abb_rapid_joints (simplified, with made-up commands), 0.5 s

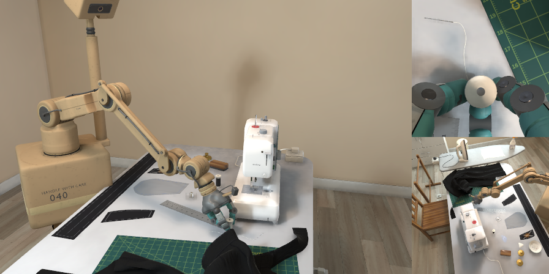R joints -29 74 129 0 57 120, 755 406 47, 48 26 -84, 5 -96 -27, 13, tips 0 -20 119, 18 10 122, -8 5 115. Torso joints 93. Camera 1688 -200 732, -83 47 -32, 49 87 -1
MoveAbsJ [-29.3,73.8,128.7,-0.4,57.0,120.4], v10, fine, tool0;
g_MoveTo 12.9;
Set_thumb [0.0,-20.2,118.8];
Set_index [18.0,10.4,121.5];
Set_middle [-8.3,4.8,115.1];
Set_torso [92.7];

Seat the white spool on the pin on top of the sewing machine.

MoveAbsJ [-29.3,70.8,127.1,-0.4,57.0,120.3], v60, fine, tool0;
g_MoveTo 0.0;
Set_thumb [0.0,-15.5,116.0];
Set_index [7.7,3.8,114.2];
Set_middle [-8.1,4.3,114.9];
